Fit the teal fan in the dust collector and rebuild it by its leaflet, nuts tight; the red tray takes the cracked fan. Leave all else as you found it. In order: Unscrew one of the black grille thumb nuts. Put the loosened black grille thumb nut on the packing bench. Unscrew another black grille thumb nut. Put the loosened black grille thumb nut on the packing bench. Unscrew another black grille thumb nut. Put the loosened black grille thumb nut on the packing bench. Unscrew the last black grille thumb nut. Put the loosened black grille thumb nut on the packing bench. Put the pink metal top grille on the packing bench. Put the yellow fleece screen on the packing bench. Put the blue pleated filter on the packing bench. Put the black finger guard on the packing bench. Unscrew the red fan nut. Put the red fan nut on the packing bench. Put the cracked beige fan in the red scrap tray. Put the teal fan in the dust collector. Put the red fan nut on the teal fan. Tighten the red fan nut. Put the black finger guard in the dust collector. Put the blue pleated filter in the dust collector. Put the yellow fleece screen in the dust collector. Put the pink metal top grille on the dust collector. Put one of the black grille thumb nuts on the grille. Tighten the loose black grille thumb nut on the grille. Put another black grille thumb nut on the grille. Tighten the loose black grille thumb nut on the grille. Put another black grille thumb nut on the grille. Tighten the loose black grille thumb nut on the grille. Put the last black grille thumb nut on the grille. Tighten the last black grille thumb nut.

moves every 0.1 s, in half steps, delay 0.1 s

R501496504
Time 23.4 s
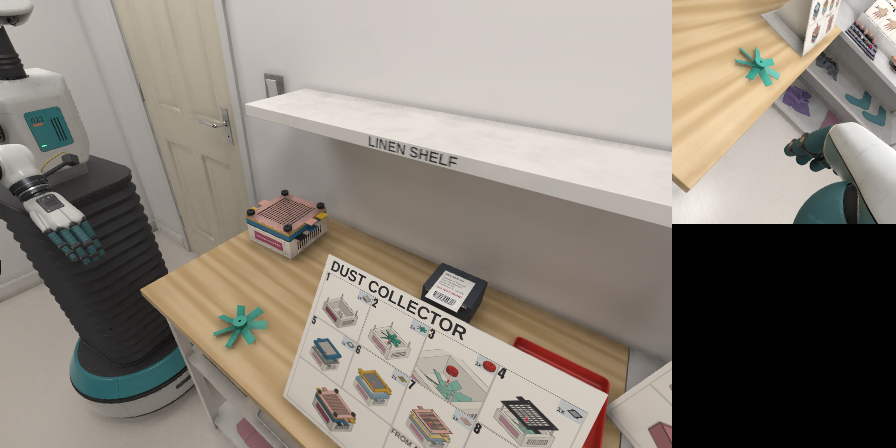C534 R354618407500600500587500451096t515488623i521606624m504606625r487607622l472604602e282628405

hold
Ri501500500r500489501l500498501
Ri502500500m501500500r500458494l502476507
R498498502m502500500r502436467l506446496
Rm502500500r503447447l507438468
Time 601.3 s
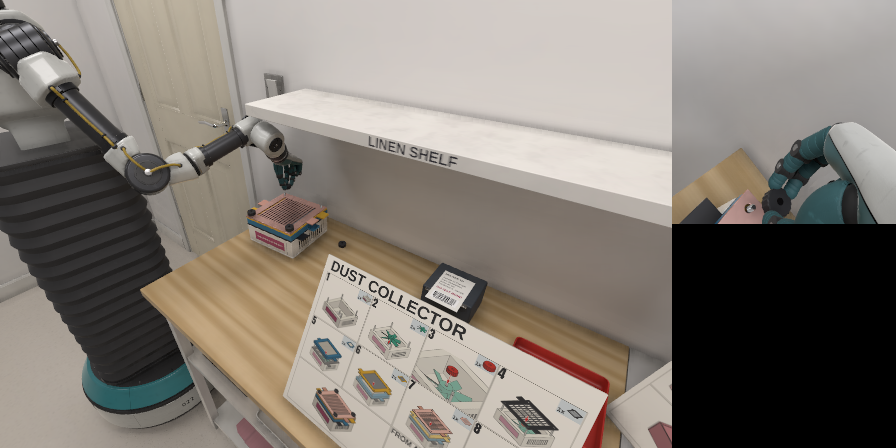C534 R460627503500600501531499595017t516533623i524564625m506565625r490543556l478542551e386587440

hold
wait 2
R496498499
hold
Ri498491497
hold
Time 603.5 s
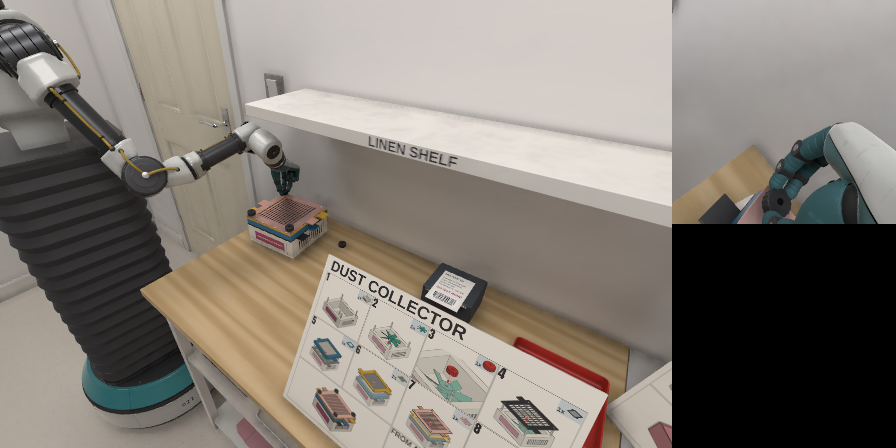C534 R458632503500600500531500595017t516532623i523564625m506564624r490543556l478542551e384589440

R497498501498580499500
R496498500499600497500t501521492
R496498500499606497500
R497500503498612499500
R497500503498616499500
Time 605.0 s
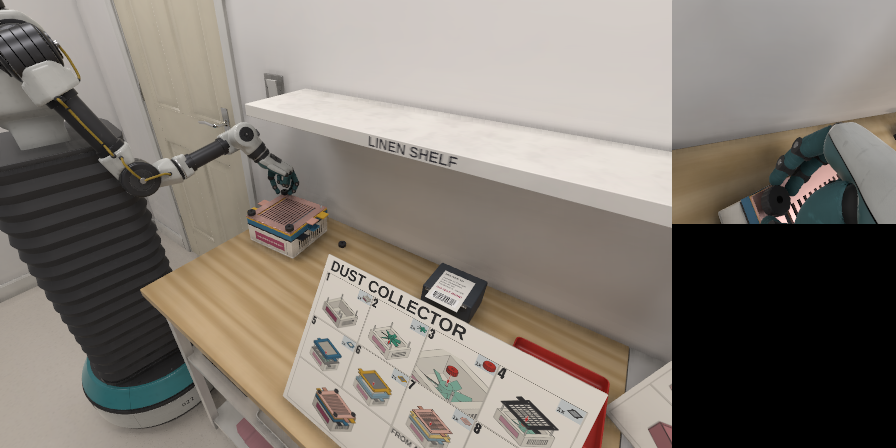C534 R457632503499600499599501515025t516528624i524568625m506569625r490543556l478542551e367598457

R499494502502388501500t499503500i499496500m501496500r500498510l501497508
R501492503502390501500
R500494500502396501500m500496500r500499508
R499494502504426501500t500499500i499500500m499500500
Rt501506499i500496499m500497499r500500499l500501500
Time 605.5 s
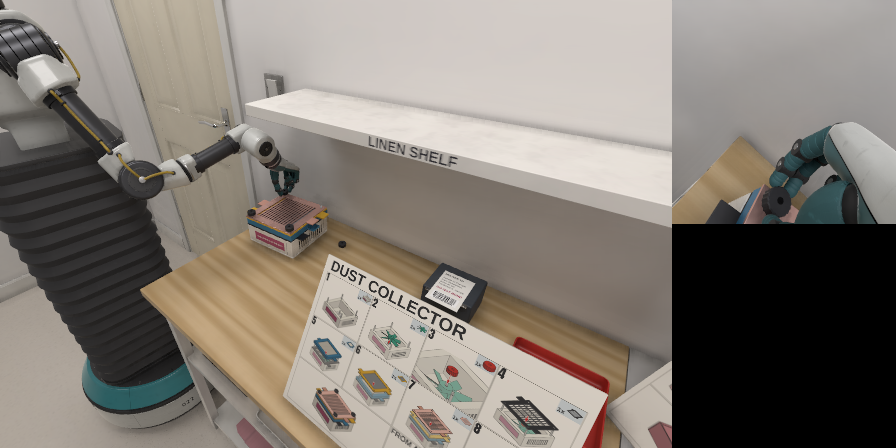C534 R458632503500600498543501590021t515530624i524567625m506566625r490540565l479539559e381591441

R496494500502522501500t502516495i499492498m500492497r500500497l500500498
R496494500501568498500t502524491i499488496m500488495l501500497
R495494502501596498500t502521492i498488496r500500497l501501497
R496494505501606498500t503521492i498487496m499488495r500500497
R497494503501612498500t503520493l501501498
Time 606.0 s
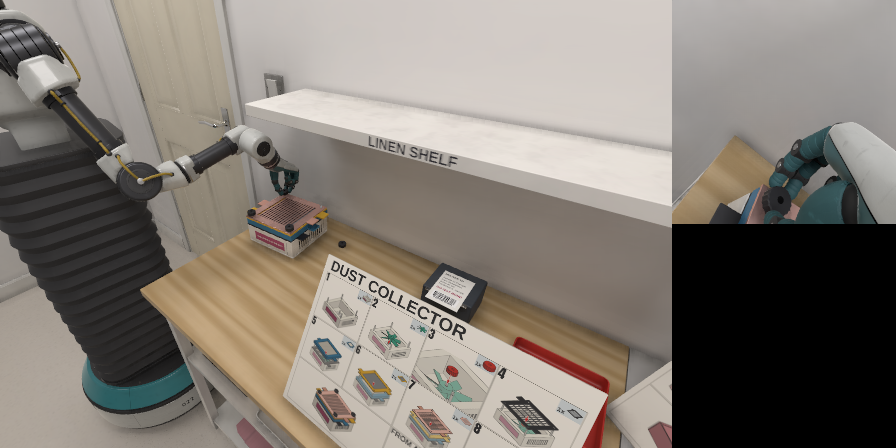C534 R458632502500600499557501582016t515533623i524565625m506565625r490540563l479539557e376594442

R499494504499616497500r500500497l500500498
R499494504498618499500m500489496l500500498
R499494504498618499500
R499494504499608497500t502515495i499492498m500493497r500500499l500500499
R499492502497570497500t500504499i500498499m500498499r500500501l501500500
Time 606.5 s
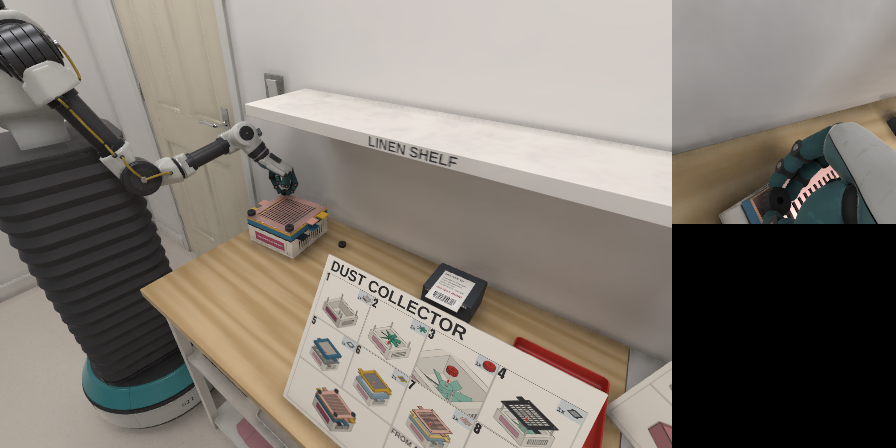C534 R458632503499600501599501486016t515533623i523564625m506564625r490540559l479540554e366598464

R497492501496518499500t500499500i500501500m500501500l500500501
R498494499498454499500t500497500i500504500m500503500
R499494497500406500500t501496500i500504500m500504500
R497496497500384500500t500497500
R499496497500382500500i500501500m500501500
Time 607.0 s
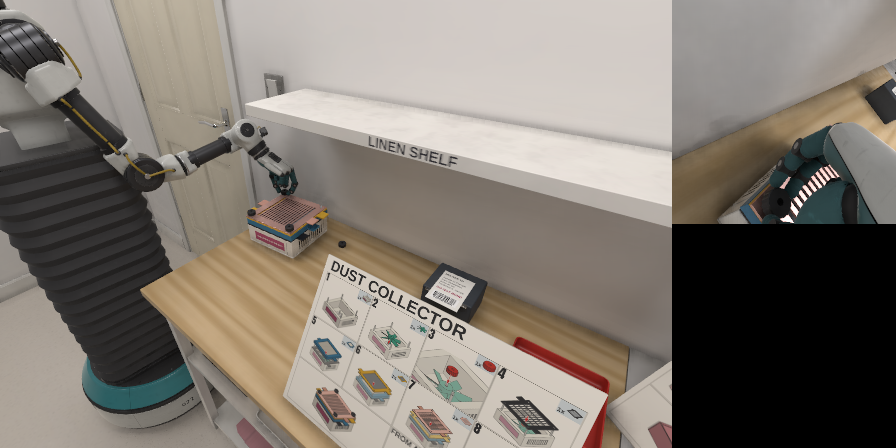C534 R458632503500600499599500489023t515529624i524568625m506567625r490540560l478540554e366598463

R498496499502384501500t500497500m500501500r500500502l501500502
R500496500502386501500t500502501i500498501m501497501r500500506l501499505
R499496502501390503500t500503501i500496501m501496501
R499496502501394503500i500496500
R499494502502416501500t500501500i500498500m500499500l500500501
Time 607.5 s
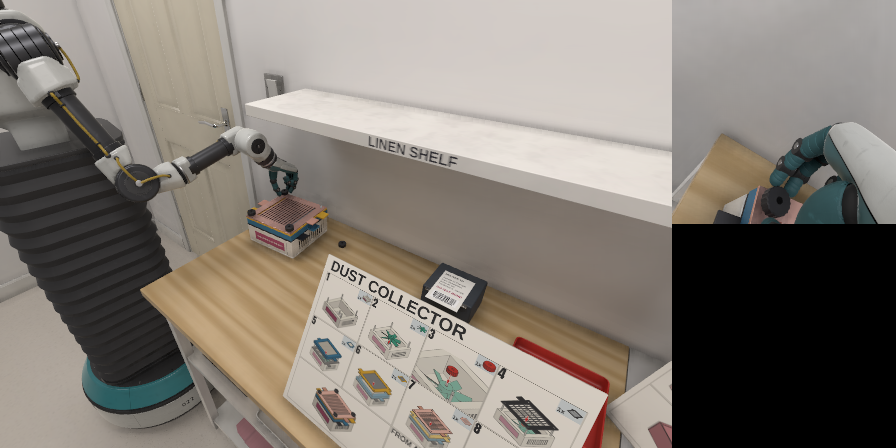C534 R458632503500600498563501578024t515528624i524568626m506567626r490540565l479539559e377593442

R497494501502456501500t501506498i499496499m500497498r500500499
R496494500502506501500t501515495i499492498m499493497r500500497l500500498
R496496500502556501500t502524491i498488496m499489495
R495496502501590498500m499489495r500500497l501500497
R495494502501606498500t503523492i498487496m500488495r500500497l501501497
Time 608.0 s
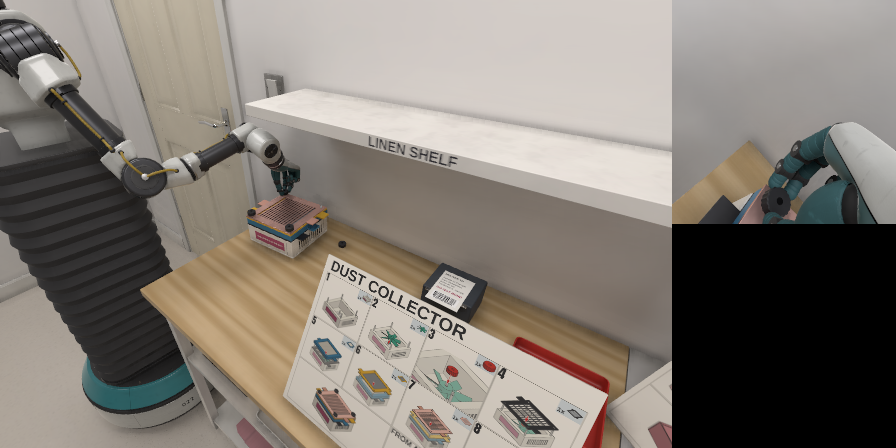C534 R458632503500600499545501589017t515532624i524564625m506564625r490540564l479539558e381591440

R497494503501610498500
R499494504498614499500r500500497l500500498
R499494504498616499500t503521492i498488496r500500497l500500498
R499494504499618497500t503520493i498489496m499490496l500500498
R499494504499616497500t503516494i499491497m500491497
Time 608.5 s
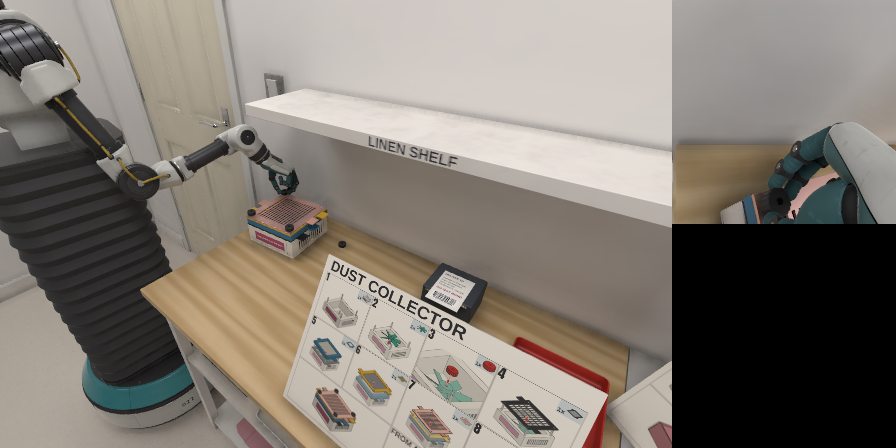C534 R458632503499600500599501513016t514533624i524564625m506564625r490540560l479540554e367598457

R497494501496582499500t501507498i500496499m500496499
Rt500499500i500501500m500501500r500500501l500500501
R498494499498472499500t500497500i500503500m500503500
R498494499500418500500t500496500i499505500m500505500
R497496497500390500500t501493500i500506500m500506500r500500502l500500502
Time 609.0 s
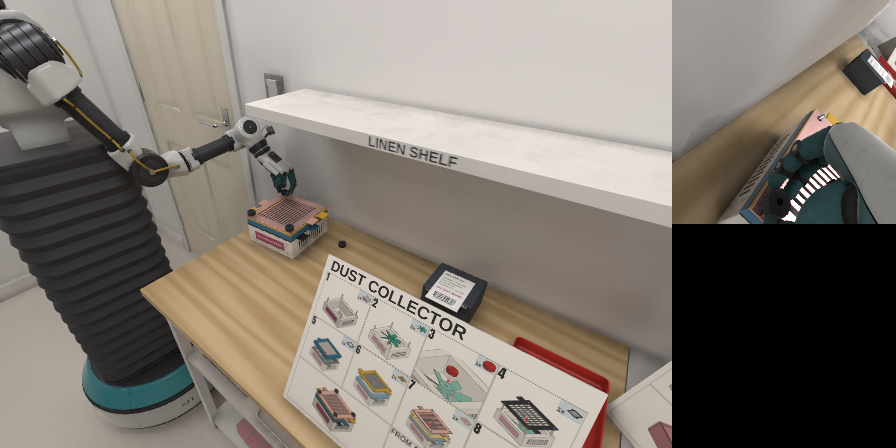C534 R458632503500600499594500466020t514530624i524565625m506565625r490540559l478540554e367596469

R497496497500382500500t501494500i500503500m500504500r500501503l501499503
R498496499502384501500t501496500m500501500r500500504
R500496500501384503500r500501503l501499503
R500496500501388503500t500505500i500495500m500495500r500500504l500500503
R499496502502394501500m500495500
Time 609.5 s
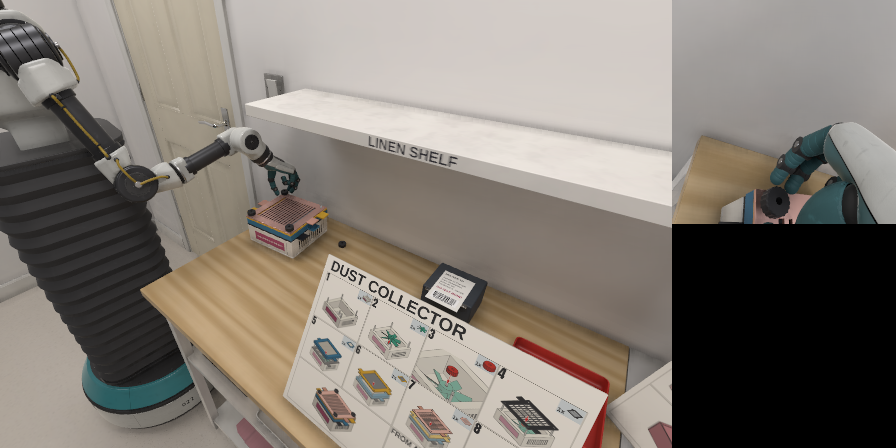C534 R458632503500600499580501560031t515523624i524570625m506570625r490540563l479539557e372596446

R499494502502406501500i500495500m500495500
R497494501502444501500t500503500i500495500m500495500
R497496501502490501500t500503500
R496498500502542501500t500501500i499499500m500499500
R494498500500582500500t501509498i499495498m500496498r500500498l500500499
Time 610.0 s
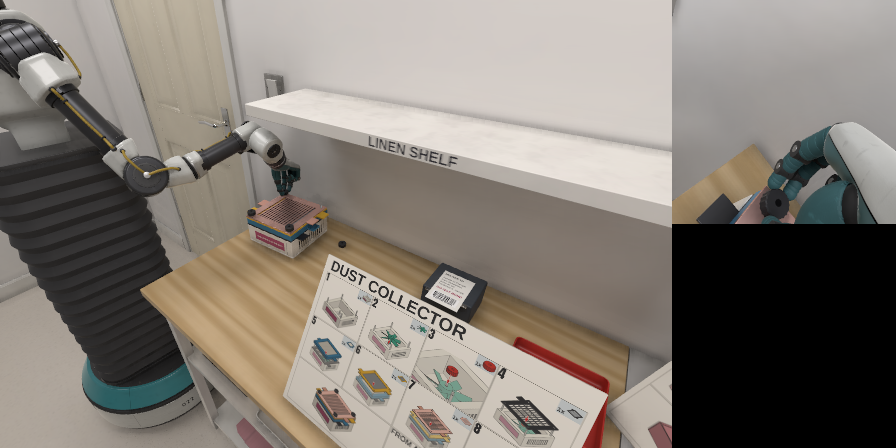C534 R458632503500600499532501595020t515529624i524564626m506564626r490540566l479539560e383589440

R494498500500602500500t502518494i498491497m500491496r500500497l500500497
R496498500501608498500t503523491i498487495m499487494l501500497
R497496501499612497500t503521492i498488496r500500497
R497496503498614499500t503521492i498486495m499486494r500500497l501501497
R499496504498618499500t502521493i498486496
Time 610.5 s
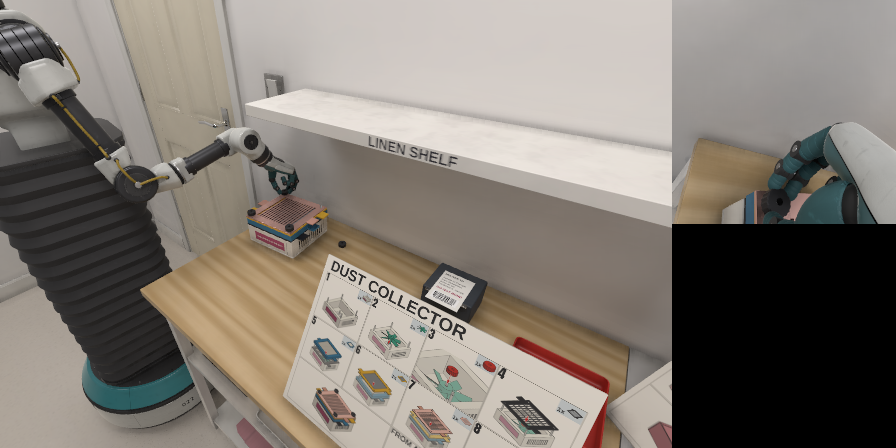C534 R458632503500600500592500539016t515532623i524563625m506563625r490540563l479539557e369598450

R499496504498620499500m500487495r500500497
R497494503496594499500t501511497i498494498m500494498r500500499
R497496501498552499500t500501500i500501500m500501500r500500501l500499501
R497496501498518499500t501498500i500503500m500502500
Rt501497500i500505500m500504500
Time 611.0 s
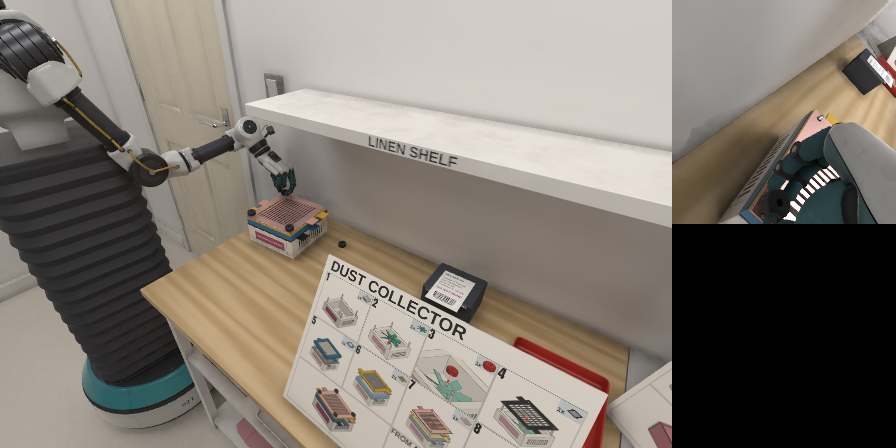C534 R458632503500600500591500459017t515531624i524563625m506563625r491540560l479540554e367596471

Rt501496500i500505500m500504500r500500501l500500501
hold
R497496501i500502500m500502500r500500502l500500502
R497496501500492500500t500498500m500502500
R496498499501452503500t500498500i499501500r500500502l500500502
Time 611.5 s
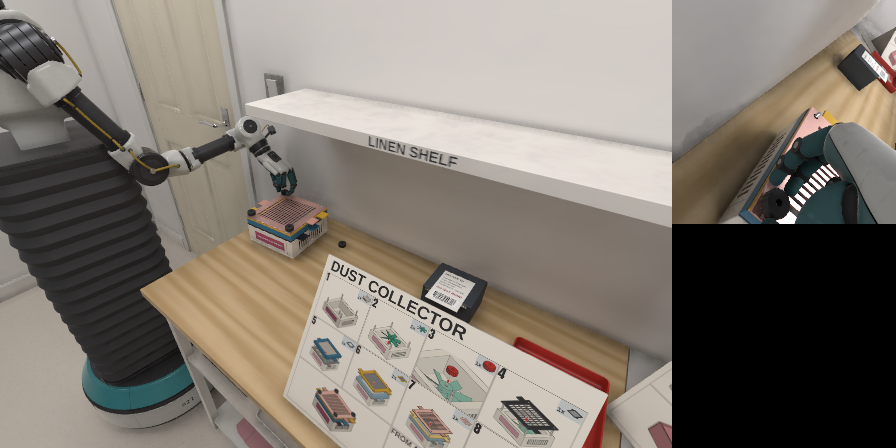C534 R458632503500600499590499456027t515526624i524569625m506569625r491540562l479539556e368595472

R495500496501408503500r499500502l500500502
R496498494500386500500t500498500
R497496497503382499500m501500500r500500502
R498494499503384499500r500500501l500500501
R498494499502386501500t500501501i500498500m500497500
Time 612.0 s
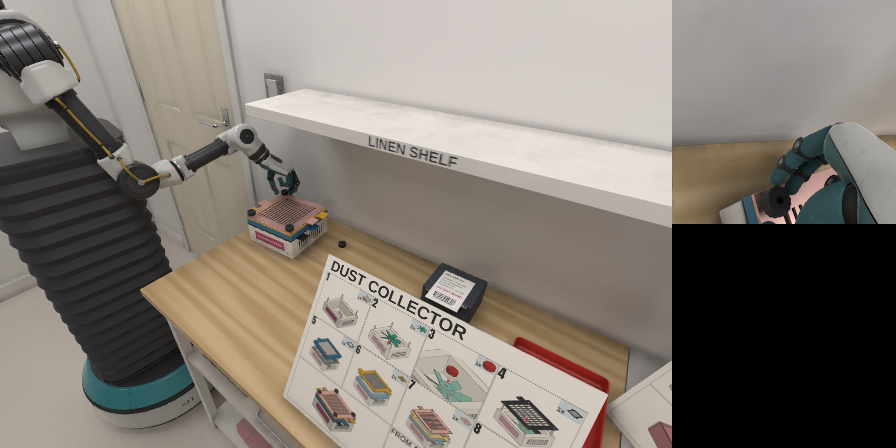C534 R457632503499600499596501528031t515524624i523570625m506570626r490540565l479539559e368598454

R499494502502390501500t500504501i500495500m500495500
R500496500502392501500t500504500m500494500
R500496500502412501500t500506500i500495500m500497500
R498494499502450501500t500503499i500499500m500498499
R496496500502502501500t501510498i499496499m500496498r500500498l501500498
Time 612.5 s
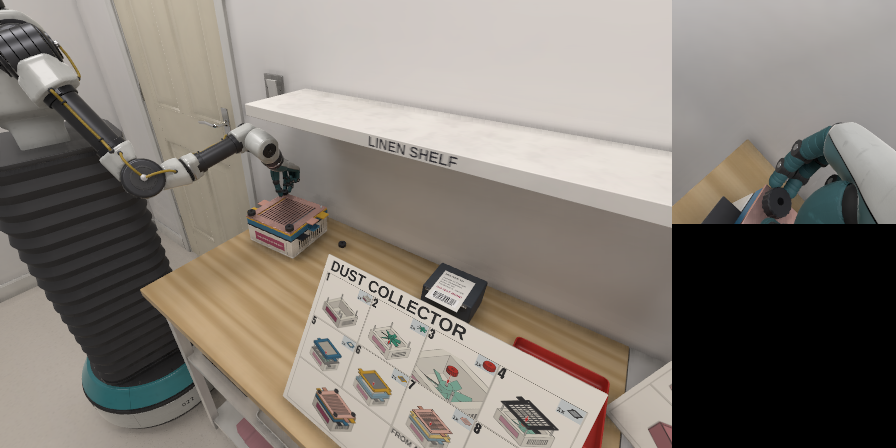C534 R458632503500600499536501593023t515528624i524566626m506565626r490540566l478539560e382590440

R496496500502552501500t501517494i499492497m500492496r500500497
R495496502500586500500t502523491i498489496m499489495l501501497
R495496502501604498500t503521492r500500497l501500497
R497494503499610497500t503521492i498488496m499487495r500500497
R497494503499614497500l500500498
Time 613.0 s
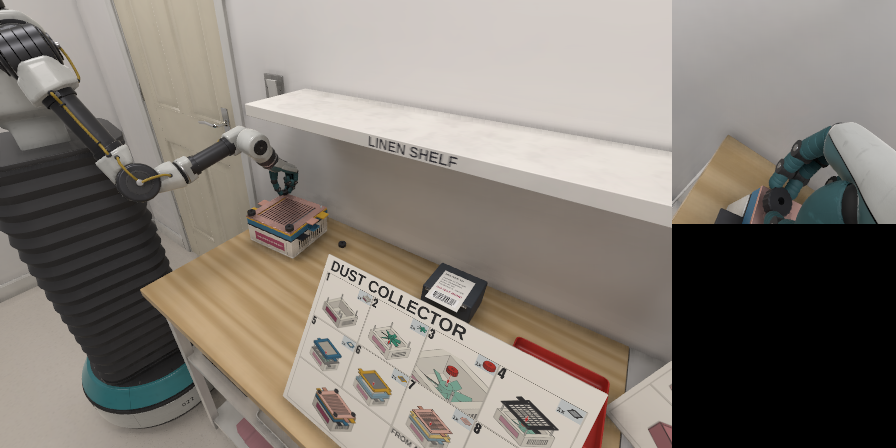C534 R458633503499600500573501569016t515533623i523564625m506564625r490540563l479540557e374595443

R499494504498616499500i499487496r500500497l500500498
R497494503498618499500l500500498
R497494501498618499500t503519494i499489497m500489496l500500498
R497494501497588497500t501509498i499495499m500495499l500501500
R497494501496542499500t500499500i499501500m500501500r500500501l500500501
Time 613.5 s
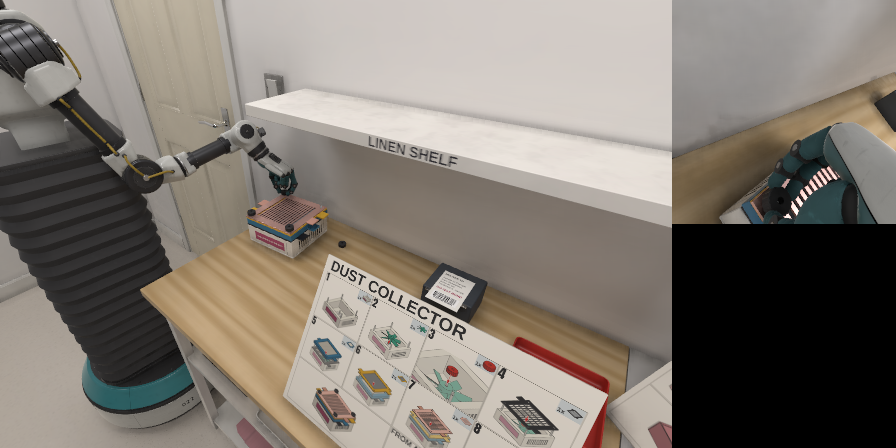C534 R457633503499600501597501475016t515533623i524564625m505564625r490540559l479539553e366597466

R498494499498478499500t500498500i499503500m500503500
R496496499500422500500t500496500i499505500m500504500
R497496497500390500500i500504500m500503500r500500501
R497496497500382500500
R500494500502384501500t500497500i501500500r500500502l500500502
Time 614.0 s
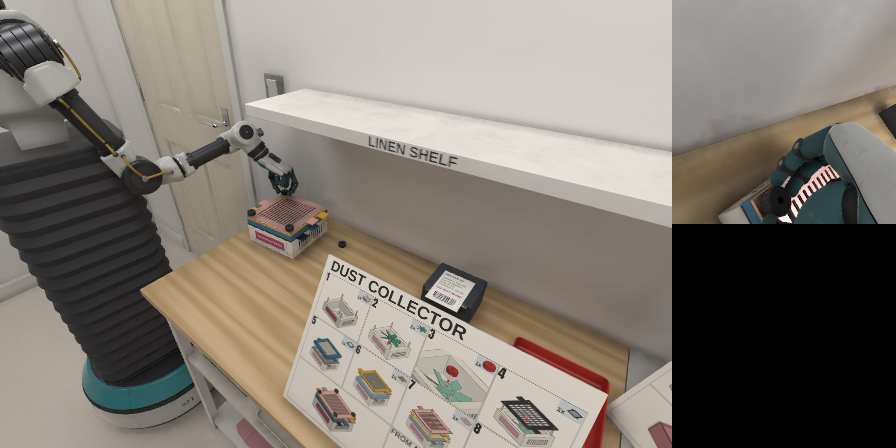C534 R457632503499600499600501501025t515529624i523569625m505568625r490540560l478539554e366598460

R499496502502386501500t500496500m500501500l501499502
R499494502502388501500t500504501i500495500m501495500r500501505l500500505
R500496500502392501500t500504501
R500494500504404501500i500495500
R500494500504440501500t500501500i500499500m500499500
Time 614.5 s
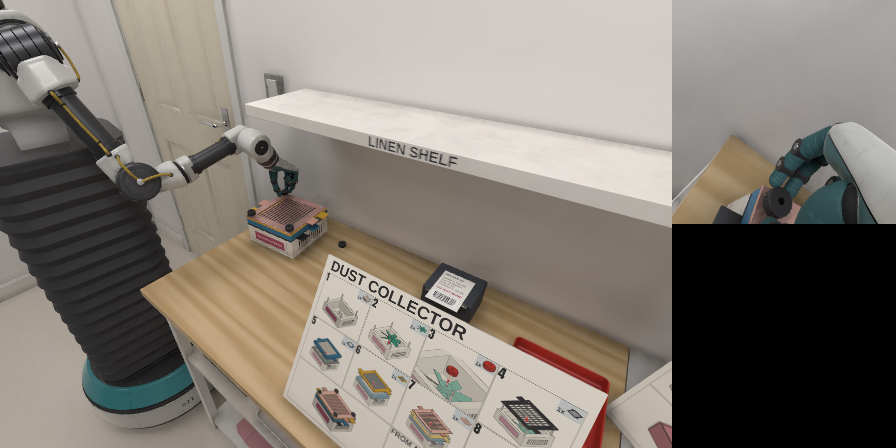C534 R458632503500600498553501585022t515529625i524566625m506566626r490540565l478539559e379592441

R497494501502484501500t501508497i499496499m500496498r500500499l501500499
R496496500500538500500t502517493i498492497m500492496r500500497l501500497
R493496501500578500500t501516494
R495494502501600498500t502517495i499492498m499492497r500500497
R497494503501608498500t503518494i499490497m499490496r500500497l501500498
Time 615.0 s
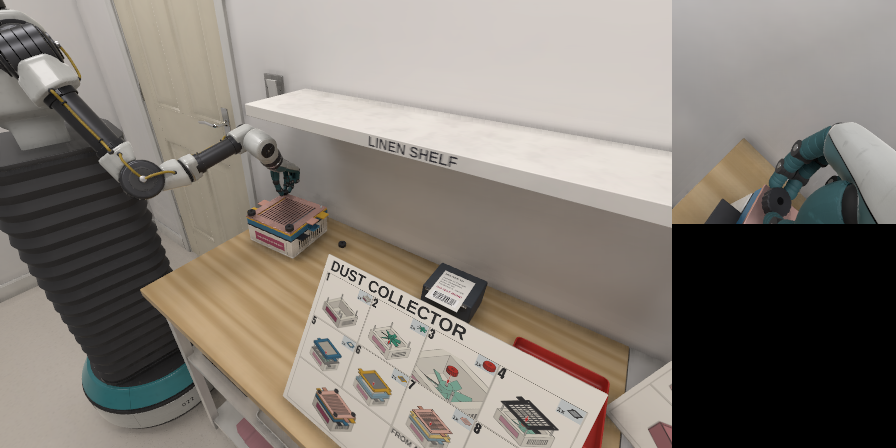C534 R458633503499600499554501584017t514532623i523565625m506564625r490540563l479539557e379592441

R497494503499612497500t504521492i499489496m499489495l501501498
R497494503498616499500r500500497l500500498
R499494504498618499500t503522492i498488496m500488495r500500497l500500498
R499494504498618499500l500500498
R499492504497598497500t501512496i499493498m500493498r500500499l500500499
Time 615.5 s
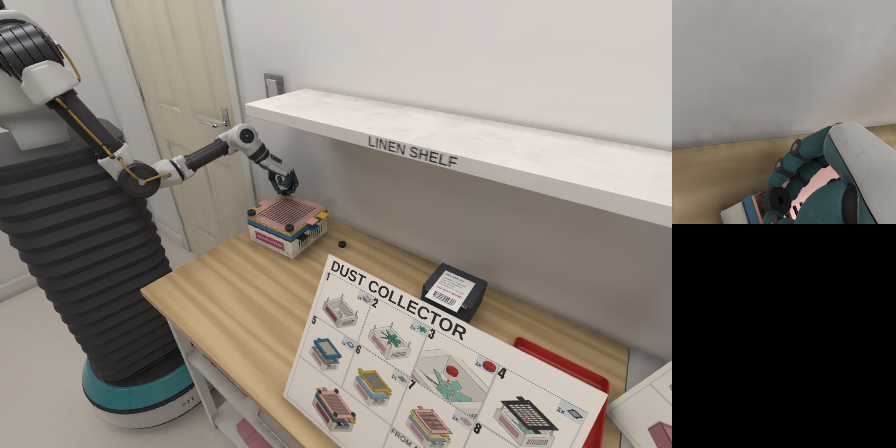C534 R457633503499600501599501512016t515533623i524564625m505564625r491540560l479540555e366598460

R497492501497558497500t500501500i500499500m500499500r500500501l500500501
R497494501498500499500t500498500i500502500m500502500
R498494499499438502500t501496500i500504500m500504500
R497496497500398500500i500504500r500500501
R497496497500382500500
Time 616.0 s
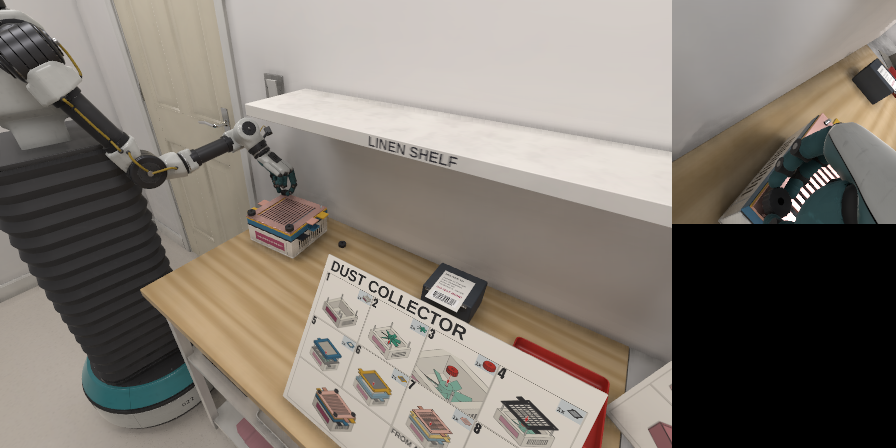C534 R458632504499600500597501475021t514530624i524566625m506567625r491540560l479540554e366597467

R499496497502384501500t500497500i500501500r500500502l501500501
R500496500502386501500t500496500m500501500r500500503l500500502
R500496500502388501500t500503501i499496501m500495500r499500506l500499505
R499496502502392501500t500503501
R500496500502396501500i499496500l500500503
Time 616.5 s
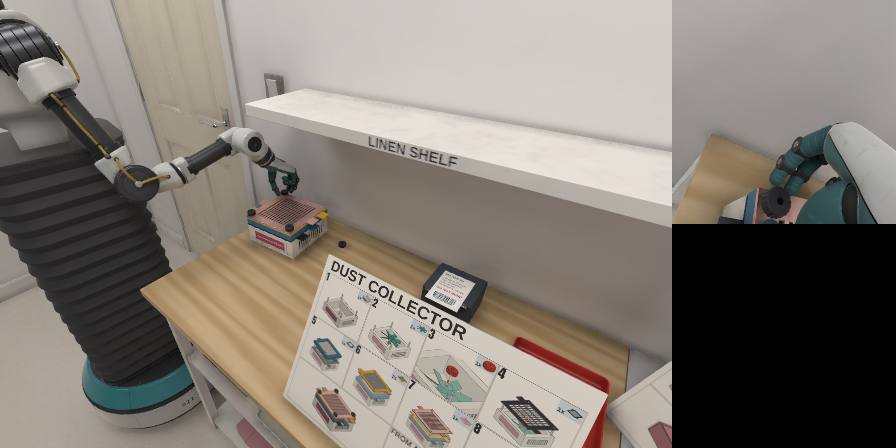C534 R458632503500600499572501569027t515526624i524568625m506568625r491540563l479539557e374595444

R497494501504426501500t500501499i500498499m500499499
Rt501509497i499495498m500496498r500500498l500501499
R496496500502524501500t502518493i499491497m500492496r500500497l501500497
R496496500500570500500t502520493i499491497m500491496l501500497
R495496502500596500500t502519493i499490497r500500497l501501497
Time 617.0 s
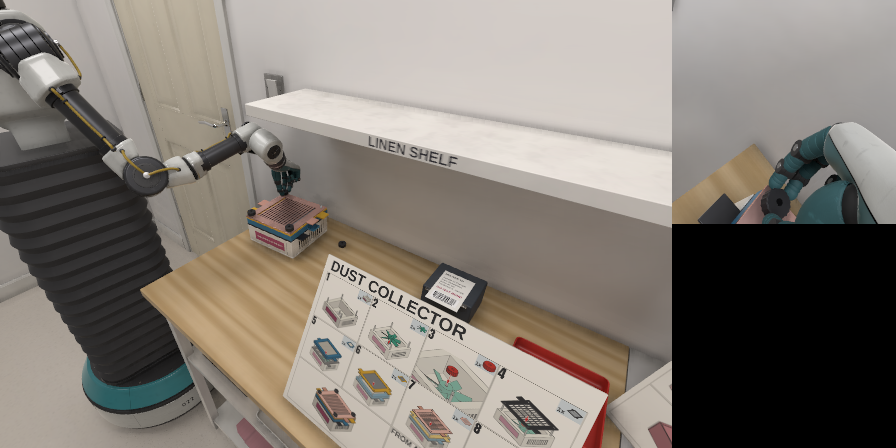C534 R458632503500600500536500593018t515531623i523564625m506564624r490540565l478539558e382590440

R497496503500606500500t503520493i498489497m500490496r500500497
R497494503498612499500l501500498
R497494503498614499500r500500497l500500498
R497496503498616499500l500500498
R497496503496620499500
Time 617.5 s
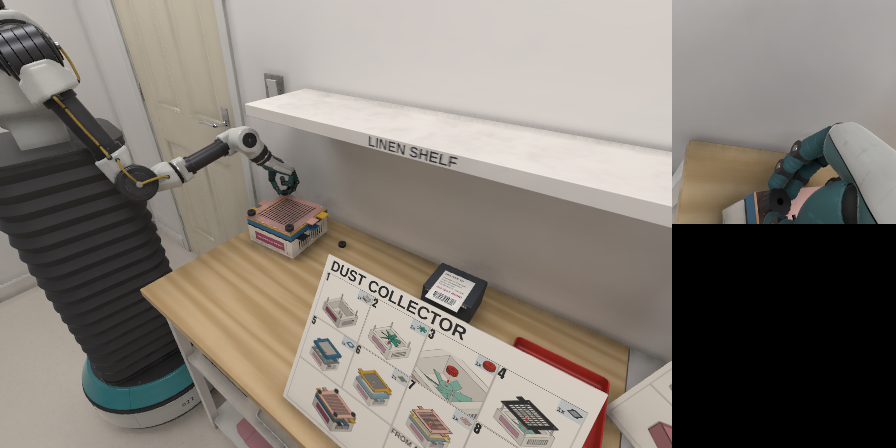C534 R458632503499600501596501528016t514533623i524564625m506564624r490540561l479540555e368598453

R497494503496610499500t503514495i499492497m500492497r500500499l500500499
R497494503496570499500t501504499i500498499m500498499r500500501l501500500
R497494501498528499500t500499500i500501500m500501500l500500501
Rt500497500i500503500m500503500
Rt500496500i500504500m500504500
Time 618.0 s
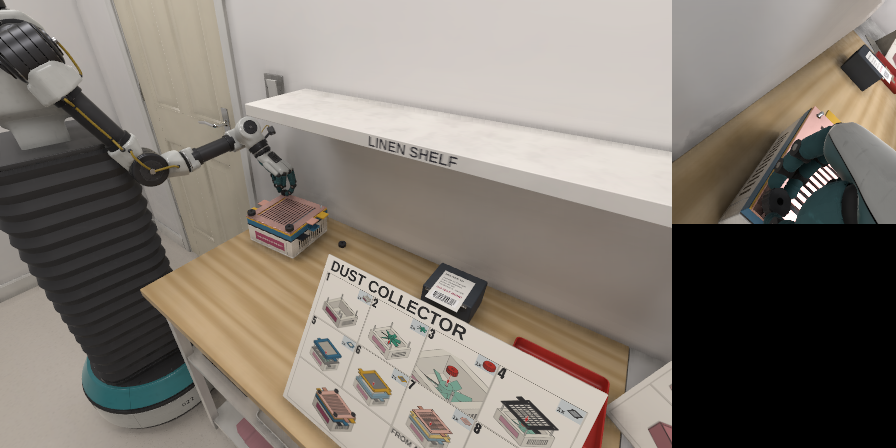C534 R458632504500600500590500457018t514531623i524565625m506565625r490540560l479540554e367595471

hold
Rt500497500m500501500
Rt501497500i499501500m500501500r500500502l501499502
R498498499500472500500t501497501r500501504l501498503
R499500497500426500500t501497501i500501501
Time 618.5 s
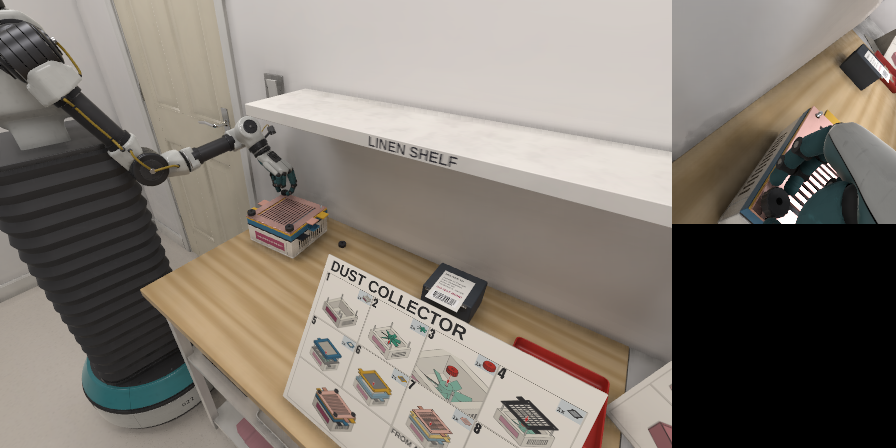C534 R458632504500600500590500457027t514527623i524569625m506569625r490540561l478540555e368595471

R498500495501394498500r500501503l500500502
R497496497501384498500i500501500r500500502l500500502
R496494499500382500500
R498494499502384501500
R500496500502388501500t500505500i500495500m500496500r500500501
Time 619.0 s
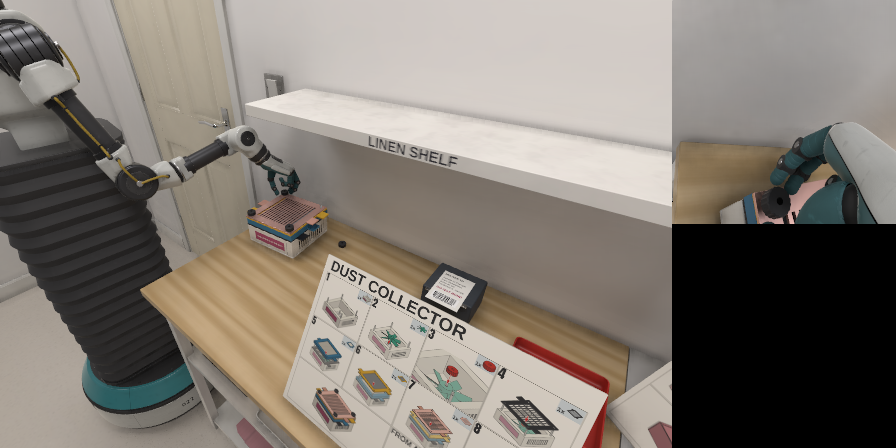C534 R458633503500600499592501539031t515524624i524570625m506570625r490541565l479539559e369598451

R500496500502394501500i500496500l500501501
R500496500502402501500t500505500i500496500
R500494500502434501500t500504500i500495500m500496500
R497494501502478501500t500502500i500499500m500499500
R496496500502534501500t501509498i499496499m500497499r500500498l501500498
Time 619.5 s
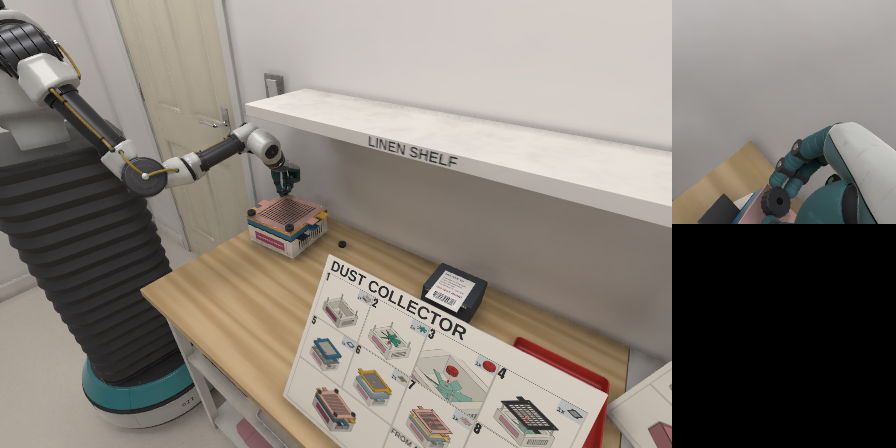C534 R458633503501600499532501595021t515529624i524566625m506565625r490541566l478539560e383589440

R494498500500576500500t502518494i499492497m499493497r500500497
R493496501500598500500t503523491i498489496m499490496l501500497
R495496502501606498500i498488496r500500497l501500497
R497496503501614498500t503521492i498486496m500488495r500500497
R499496504499616497500l500500498
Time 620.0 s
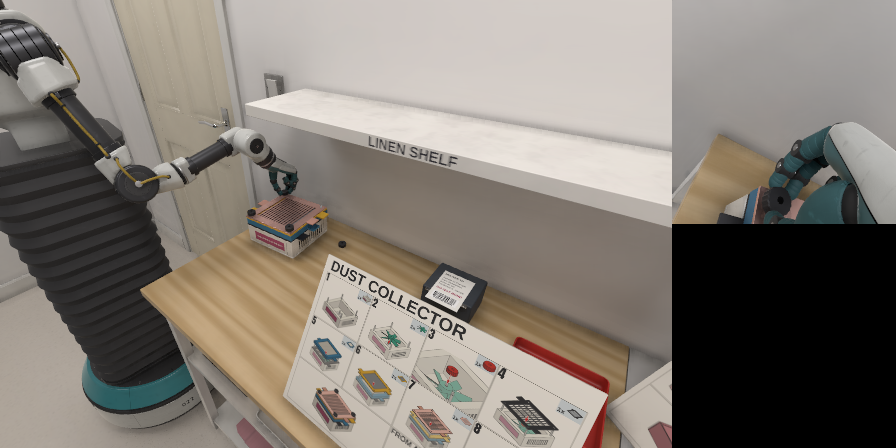C534 R458633503499600500580500559016t515533623i523565625m506564625r490540563l479539557e372596445

R499496504498618499500r500500497l500500498
R499496504498618499500l500500498
R499494504498604499500t502513496i499492498m500493498r500500499
R499494504498560499500t500502500i500499500m500499500r500500501l500500501
R497494501498504499500t500498500i500502500m500502500
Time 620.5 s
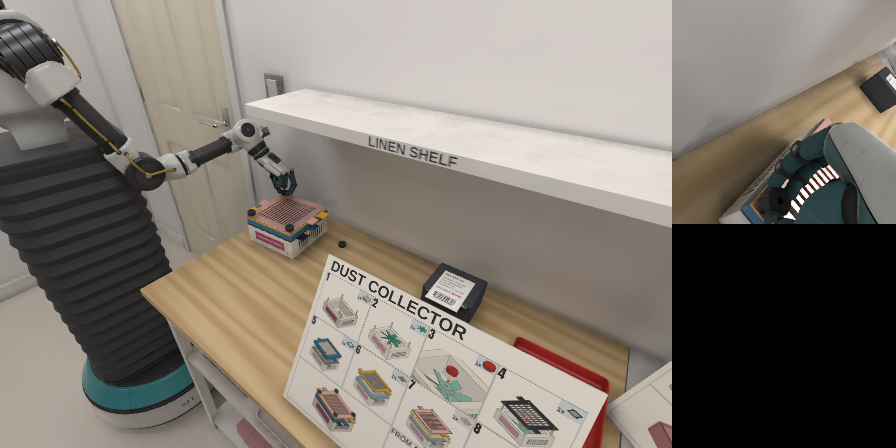C534 R458633503500600501594500465016t514533624i524564625m506564624r491540559l479539554e367596469

R498496499498444499500t501497500i500504500m500504500
R497496497500400500500t501494500i500506500m500505500r500500502l500500501
R497496497500384500500t501493500m500506500l500500502
R499496497500382500500i499502500m500502500r500500502l500500503
R498496499500384500500t501497500r500500502l500500503
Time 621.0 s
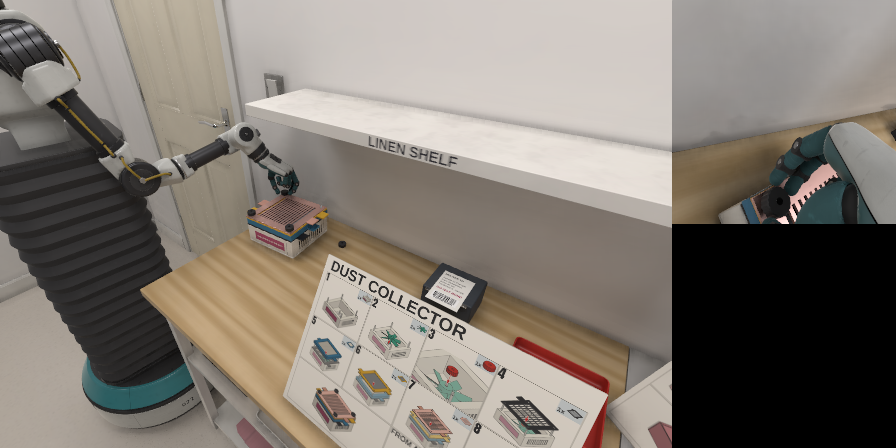C534 R458633503500600500600500503026t514528624i524569625m506569625r491540562l479539555e367598457

R500496500502388501500t500505500i499494500m500496500r499500504l500500503
R500496500502392501500t500505500i500495500m500496500
R500496500502396501500i500495500m500496500
R499494502502424501500t500503500i500499499m500496500
R497494501502464501500t500503500i500500499m500496500
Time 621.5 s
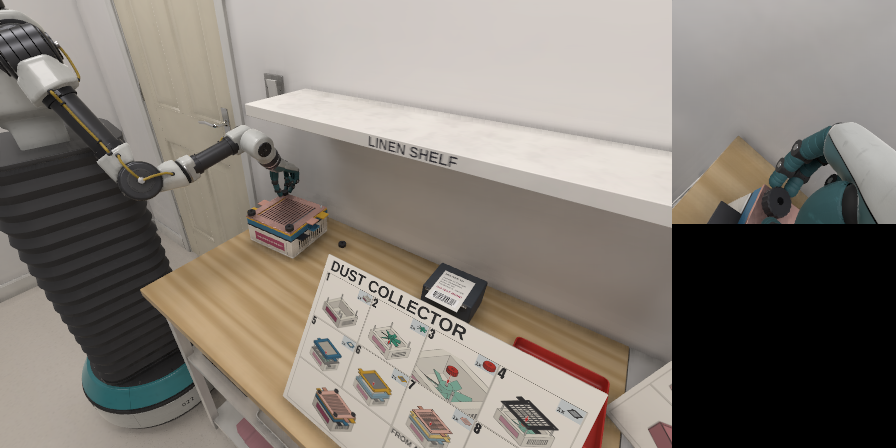C534 R458633503501600499545501589023t515528624i524566626m506567625r490540566l478539560e380591441

R496496500501518503500
R496496499502566501500t500505499i500496500m500498499r500500499l501500499
R496496500500594500500t501512497i499492499m500495498r500500497l501500497
R495496502501606498500t503518494i498488498m500491496
R497496503501610498500t503520493i498488496m499489495r500500497
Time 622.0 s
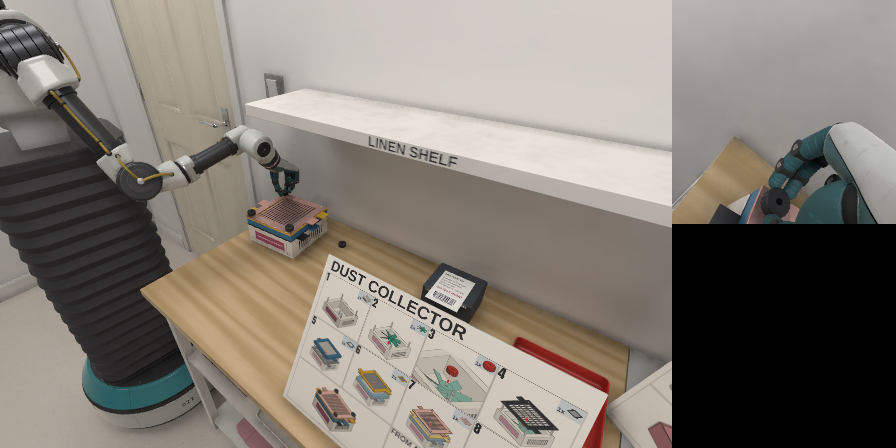C534 R458632503500600500564500577019t514531624i524565625m506565625r490540565l479539559e376594442

R497498503498614499500t504521492i498488496m499489495r500500497l501500498
R497496503498618499500t504522492i498486495m499487495l501501498
R497496503498618499500r500500497l501500498
R499496504498612499500t502517495i499489497m500491497l500500499
R499496504498574499500t500506498i499496499m500497499r500500501
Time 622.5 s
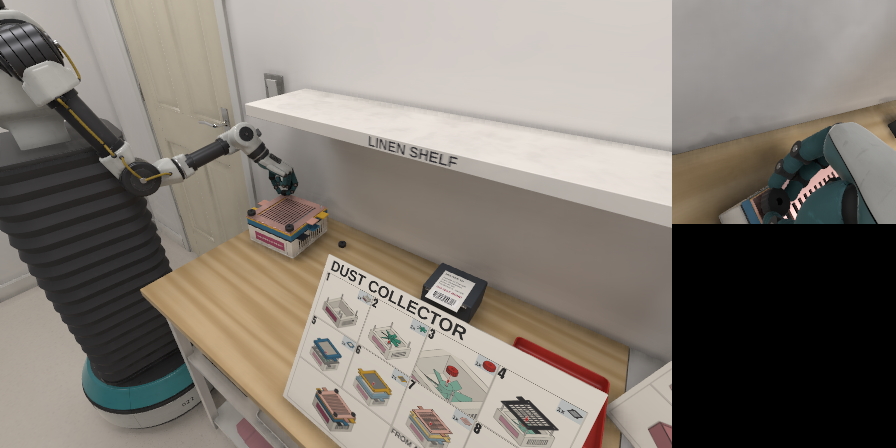C534 R458633503500600501600500498016t515532624i524564625m506563625r490540561l479540555e366598463

R497496503498524499500t500499500i500502500m500502500l500500501
R496496499498460499500t501497500i500504500m500504500
R496496499500410500500t501496500i500505500m500505500
R497496497500386500500
R499496497500380500500t500497500m500502500r500500501l500500501
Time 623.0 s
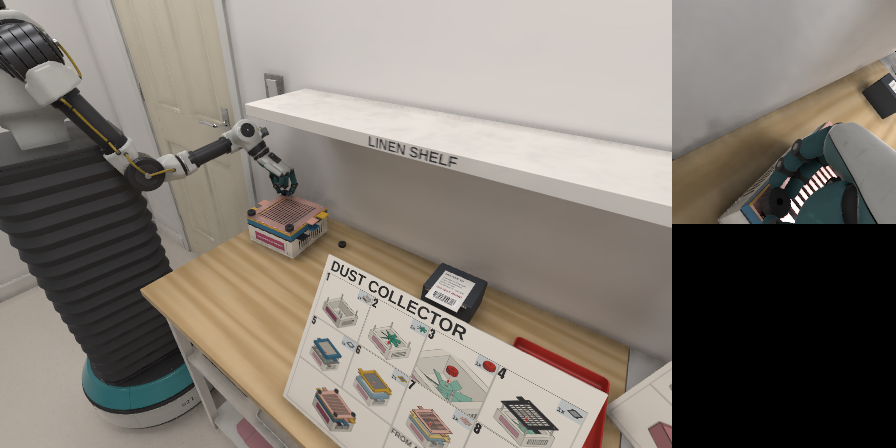C534 R458633503500600500599500485023t515529624i524567625m506567625r490540562l479540556e366598464

R498496499500384500500t500497500i500501500r500500502l500500502
R500496500500386500500t500501501i500498500m501498500r500500504l500499504
R500496500502392501500t500504500i500495500m501495500
R500496500502394501500
R500494500502412501500t500504500i500495500m500495500
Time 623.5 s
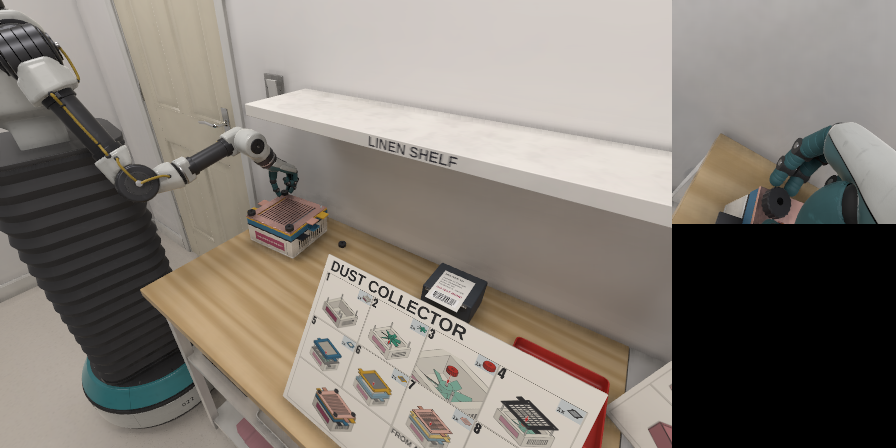C534 R458633503500600499565501576025t515527624i524567625m506567625r490540565l478539559e376594442

R497494501502450501500t501504499i499498499m500499499l501500500
R497494501502502501500t502513496i499494498m500495497r500501498l501501498
R496496500502554501500t502522492i498490496m499492495r500500497
R496496500500588500500t502523492i499489497m499490496l501500497
R495494502500604500500t502522492i498488496m499490496r500500497l501500497
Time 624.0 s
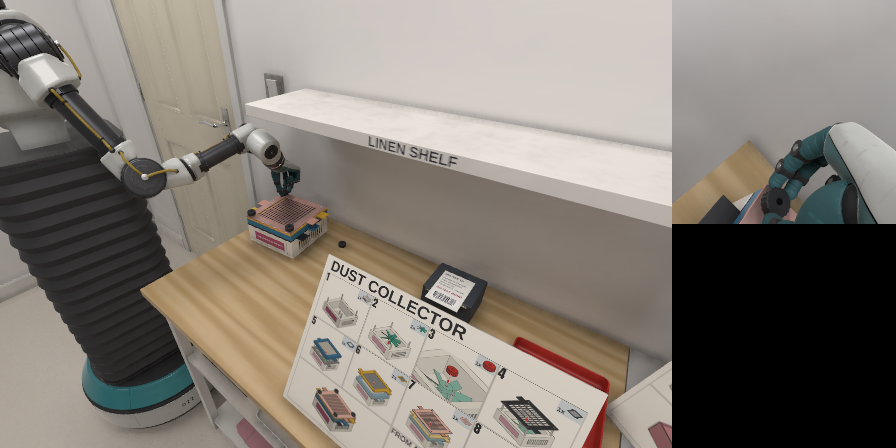C534 R458633503500600500544500590017t515532623i524564625m506564624r490540564l479540558e380591440

R497494503501610498500m500489496r500500497
R499494504499612497500r500500497l500500498
R499494504498616499500r500500497l500500498
R499494504498618499500
R499494504499618497500t503519493i499489497m500490497r500500498l500500498
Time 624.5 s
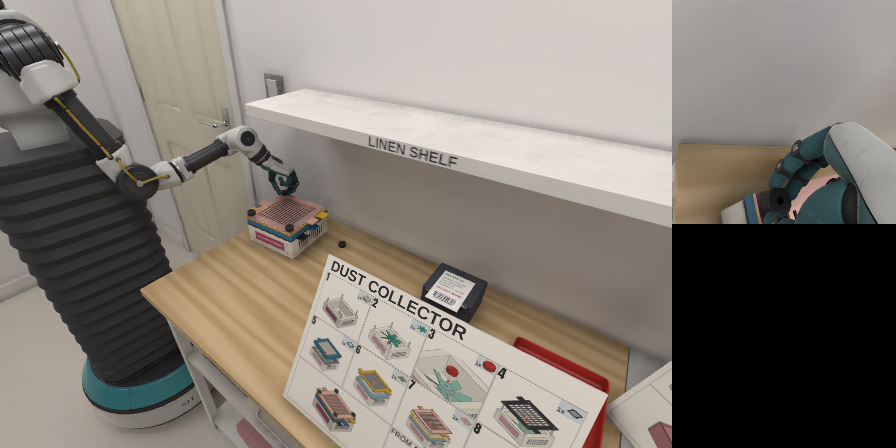C534 R458633503499600500599501515016t514533624i524564625m506564624r490540560l479539555e367598457

R499494504499588497500t501509498i499495499m500496499r500500499l501500500
R499494502498546499500t500499500i500501500m500501500r500500501l500500501
Rt500497500i499503500m500502500
R498494499498502499500t501496500i500505500m500504500
Rm500504500
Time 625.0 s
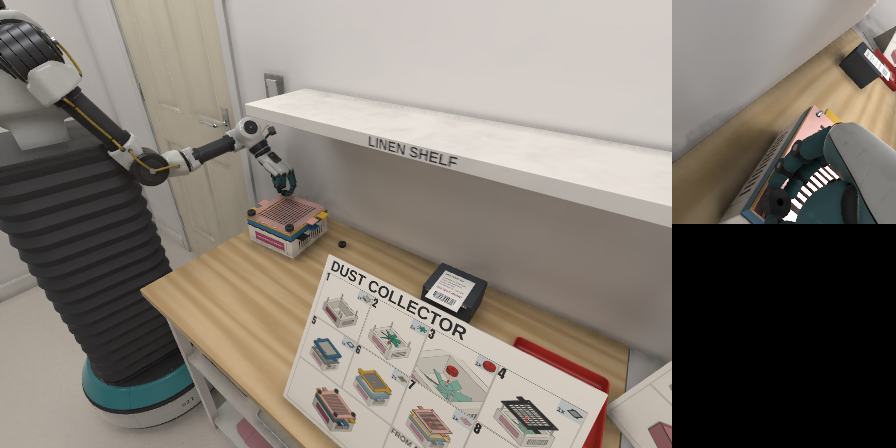C534 R458633503500600500590500456020t513530624i524565625m506565625r490540560l479540554e368595471

Ri500502500m500502500
Rt501497500m500501500r500500502l500500502
Rt501497500r500501504
R497496501500498500500t501497500i500501500m500501500
R496498500500466500500r500501503l500500502
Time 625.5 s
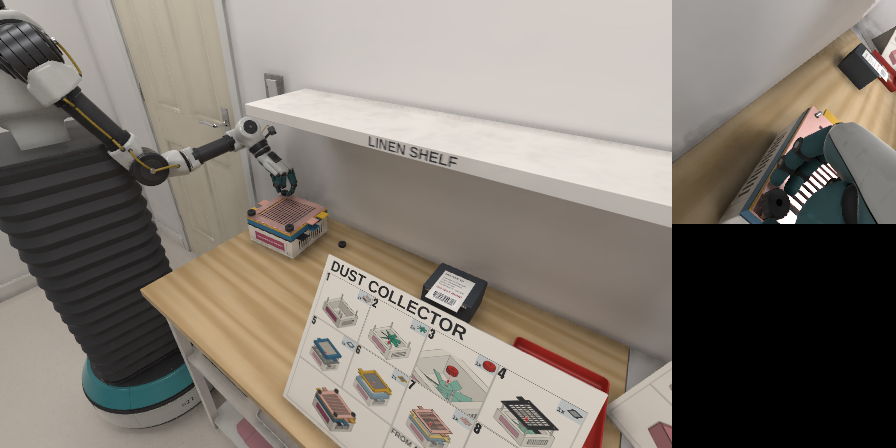C534 R458632503500600500590500456028t515526624i524569625m506569625r491540562l478540556e368595471

R494498498500420500500t500498500
R496498494500390500500r500500502l500500502
R498496495502382501500
R499494497502382501500
R498494499502384501500l501500501
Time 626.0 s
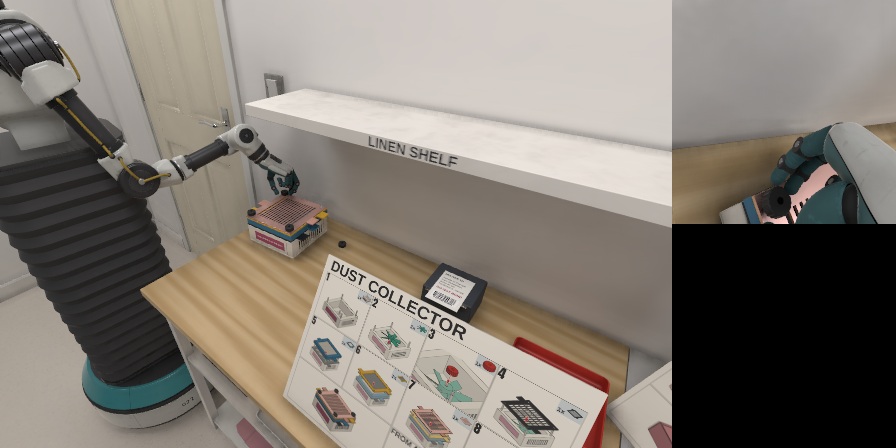C534 R457633503499600499598501521031t515524624i524570625m506570625r491541566l478540558e367598455

R497496501502390501500t500504500i500496500m500496500
R499496502502392501500
R500494500503404499500i500496500m500496500
R500492500503438499500t500503500i500496500m500501500
R497494501502482501500t500503500i500496500
